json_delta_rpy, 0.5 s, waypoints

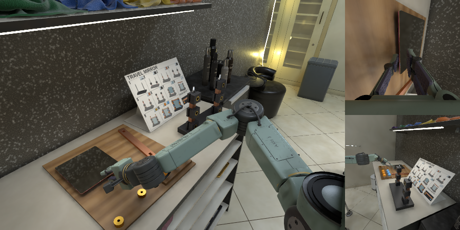R 826 73 52, 82 -5 -58, 57 -3 82, 20. Base. Camera 320 401 625, 51 -70 -50, -81 -59 1

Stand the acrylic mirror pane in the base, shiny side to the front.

{"arm": {"position": {"x": 21.6, "y": -2.5, "z": -19.4}, "rotation": {"roll": 0.0, "pitch": 0.1, "yaw": 0.0}}, "base": {"forward": 0.2, "left": 0.1, "turn_left": 0.0}}
